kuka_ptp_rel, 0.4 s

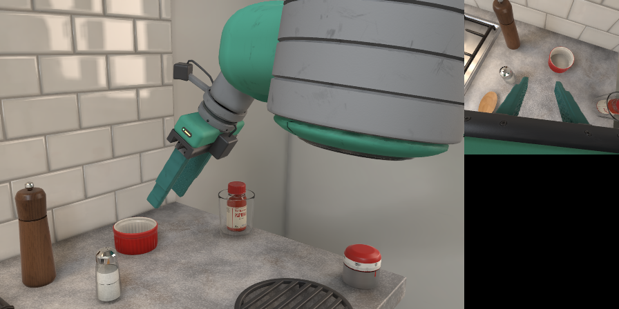R joints -74 99 88 122 -67 -70 -66, 660 167 158, 57 11 -82, 18 -98 0, 56. Camera 119 641 399, 63 -74 -24, -76 -65 0

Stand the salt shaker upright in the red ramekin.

PTP_REL {A1 -6.81, A2 -2.07, A3 1.74, A4 -4.17, A5 -0.28, A6 4.48, A7 8.07}
